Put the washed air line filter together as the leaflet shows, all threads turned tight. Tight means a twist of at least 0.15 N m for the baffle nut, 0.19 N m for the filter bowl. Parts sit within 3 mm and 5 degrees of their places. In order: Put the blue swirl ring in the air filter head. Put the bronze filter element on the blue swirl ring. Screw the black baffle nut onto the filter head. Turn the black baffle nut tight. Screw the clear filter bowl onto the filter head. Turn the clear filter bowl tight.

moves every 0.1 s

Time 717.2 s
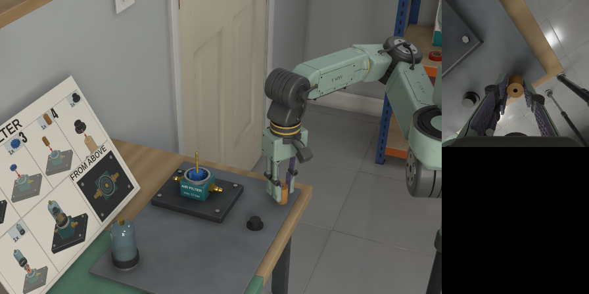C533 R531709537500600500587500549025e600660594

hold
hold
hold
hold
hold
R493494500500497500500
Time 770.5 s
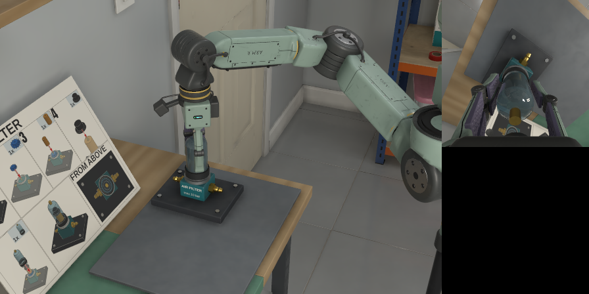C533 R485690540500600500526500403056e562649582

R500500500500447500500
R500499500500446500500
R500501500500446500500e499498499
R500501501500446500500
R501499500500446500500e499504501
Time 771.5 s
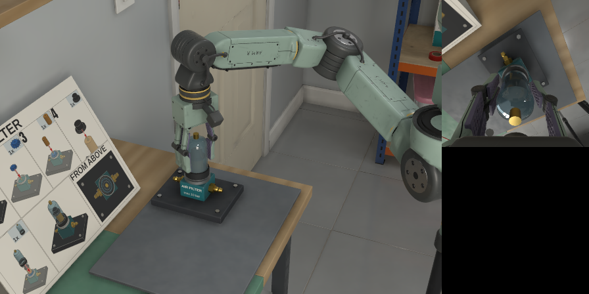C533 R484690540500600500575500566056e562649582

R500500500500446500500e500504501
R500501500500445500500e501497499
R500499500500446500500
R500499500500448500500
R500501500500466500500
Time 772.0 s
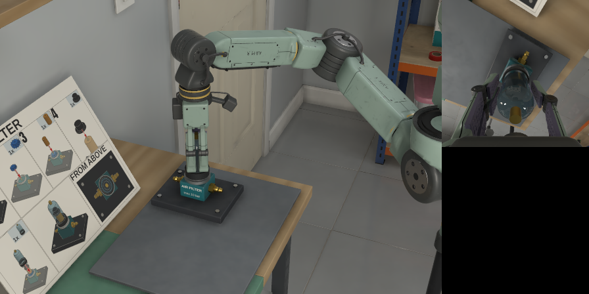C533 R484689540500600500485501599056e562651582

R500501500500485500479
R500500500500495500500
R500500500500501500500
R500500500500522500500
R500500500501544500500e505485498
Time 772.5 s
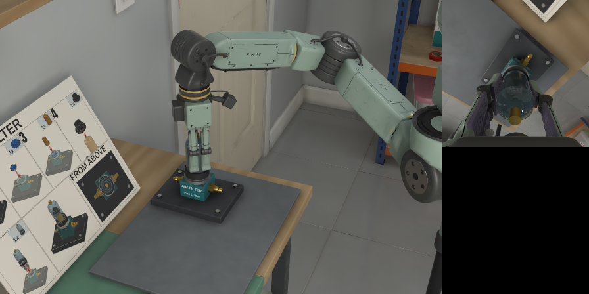C533 R484690541500600499484501599046e562651582

R500500500500554500500
R500500500500555500500
R500500500500555500500
R500500500500556500500
R500500500500555500500
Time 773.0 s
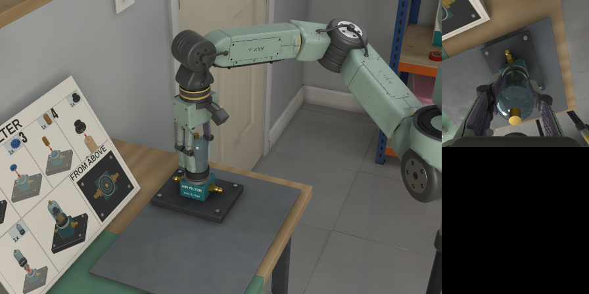C533 R484690540500600500577500564045e564643580

R500500500500555500500e502490497
R500500500500555500500e501496499
R500500500500555500500e501497499
R500500500500555500500e499501500
R500500500500556500500
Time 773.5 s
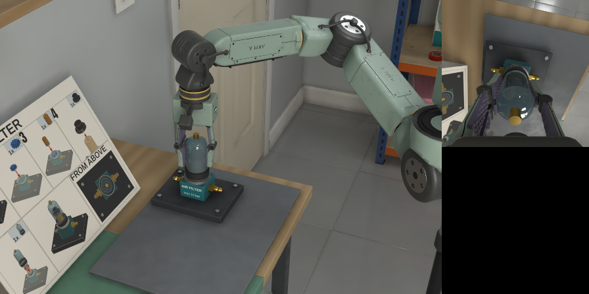C533 R484690540500600500594500467045e565640580

R500500500500555500500e499501500
R501500500500555500500
R501500500500555500500e500501500
R501500500500556500500e499503501
R501500500500556500500e500499500
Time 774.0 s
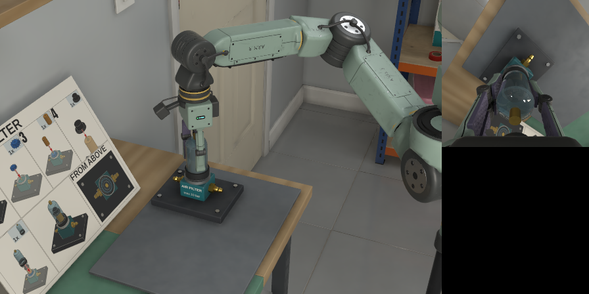C533 R484690540500600500519500402045e565640580

R501500500500555500500e499501500
R501500500500556500500e500501500
R501500500500556500500e499504501
R501500500500555500500
R501500500500556500500e500502501
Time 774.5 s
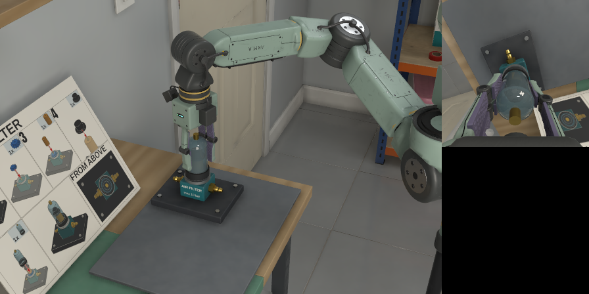C533 R484690541500600501425500433045e565640579

R501500500500556500500
R501500500499556500500e500502501
R500500500499555500500e500503501
R500500500500555500500
R500500499500556500500e504487496
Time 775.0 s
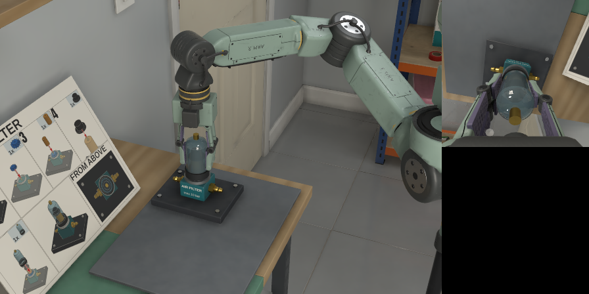C533 R484690541500600500405500530045e565639579

R500500500500553500500
R500500500500533500500
hold
R500500500500502500500
hold
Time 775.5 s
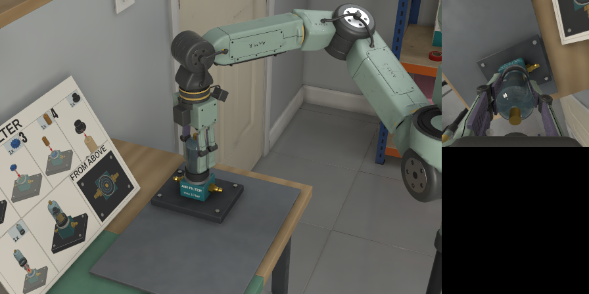C533 R484690541500600500432500573045e567635578

hold
R500500500500499500510
R500500500500494500500
R500500500500476500500
R500500500500457500500
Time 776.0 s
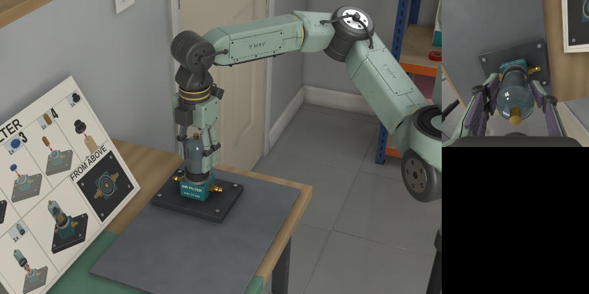C533 R484690541500600500416500555056e566636578

R500500500500448500500
R500500500500445500500
R500500499500446500500e494519505
R500501500500446500500
R500501500500446500500
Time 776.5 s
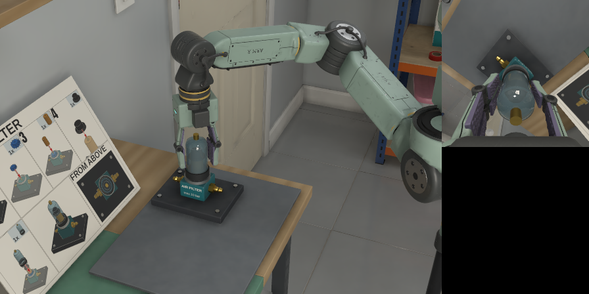C533 R484690541500600500409500458056e564645581

R500500500500450500500
R500500499500467500500
R500500500500485500479
R500500500500495500500
R500500500500501500500
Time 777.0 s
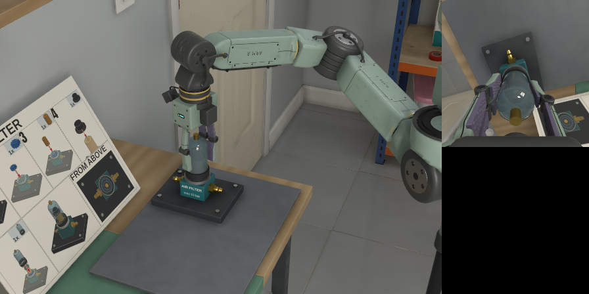C533 R484690540500600500435500424046e562649582

R500500500500519500500
R500500501500537500500
R500500501500545500500
R500500500500547500500
R500500500500545500500e503490498
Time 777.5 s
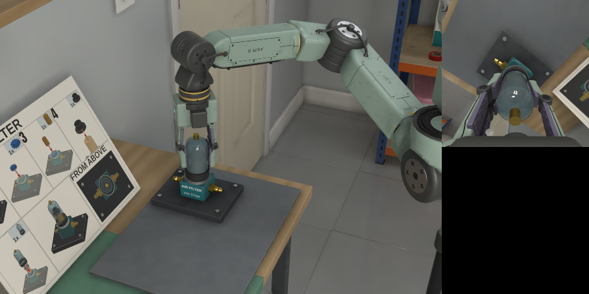C533 R484690540500600500401500485045e564644580

R500500501500539500500
R501500501500534500500
R501500500500531500500
R501500500500526500500
R500500500500522500500
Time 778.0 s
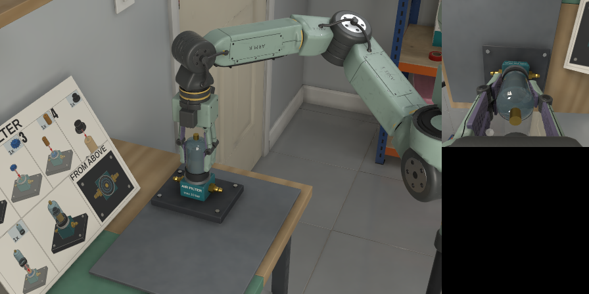C533 R484690540499600500408499539046e566639579

R501500500500514499500
R501500500
hold
hold
R501500500500501500511
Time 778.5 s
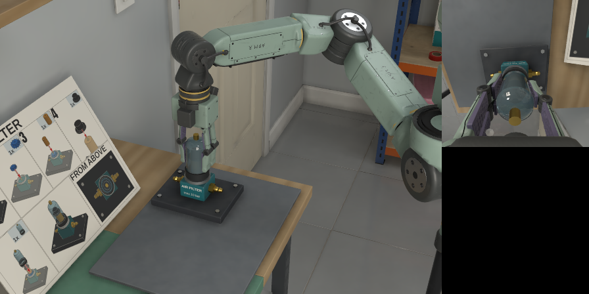C533 R484690540500600500411500546045e566638579

hold
hold
hold
R500495500500500499528
R500487500
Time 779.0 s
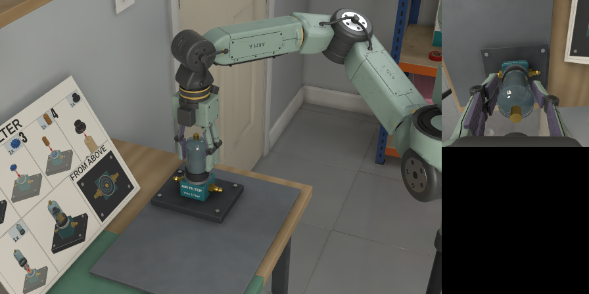C533 R485689540500600500412501547063e566638579

R500476500
R500464500
R500456500
R501453499
R510459497e501493495
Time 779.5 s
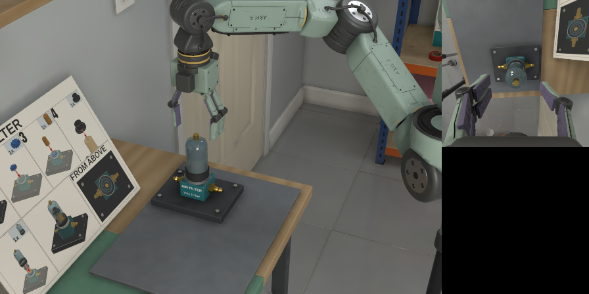C533 R485668540500600500412500547084e566629574

R525468493e508504506
R536483492e514512514
R541493491e520511516
R537499492e518511514
R527501494e512509510
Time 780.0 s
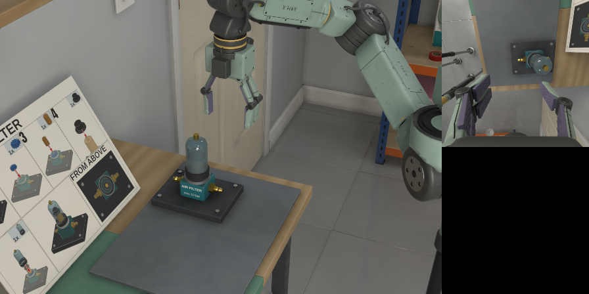C533 R503661536499600500412499547084e574633580

R516502496500500499500e507506506
R507501498
R502501499
hold
hold
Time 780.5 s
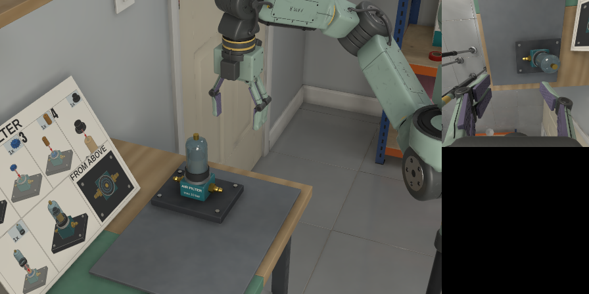C533 R506661535500600500412500547084e576635581

hold
hold
hold
hold
hold
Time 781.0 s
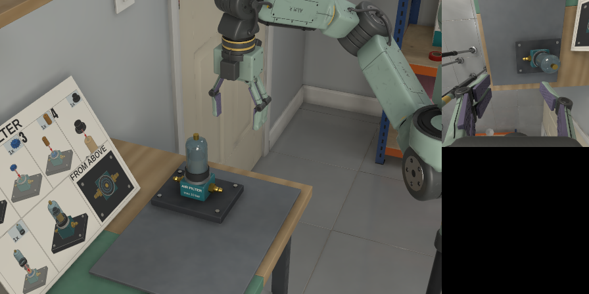C533 R506661535500600500412500547084e575635581

hold
hold
hold
hold
hold
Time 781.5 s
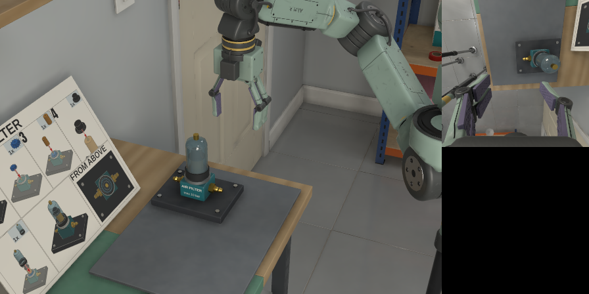C533 R506661535500600500412500547084e575635581

done
